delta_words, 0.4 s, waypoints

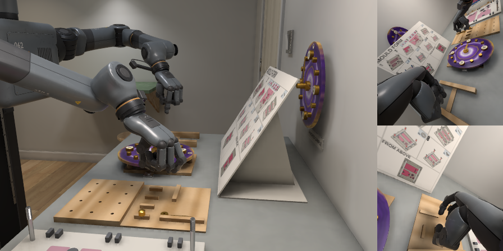R -62 268 631, -1 100 -1, 87 0 -48, 11, tips 17 27 107, 26 65 109, 6 43 75, -13 40 66. L -72 212 1061, 0 100 0, -68 0 73, 0, tips 23 -44 81, 24 -48 124, 6 -44 75, -13 -40 67. Base. Camera 313, 0 25 97, 100 0 0

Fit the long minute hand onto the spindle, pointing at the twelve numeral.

R right 15 down 31 near 88 ccw 10 open 1t500500500i500500500m500501499r500500500 L right 0t500500500i500501500m500500500r500500500 B500500500
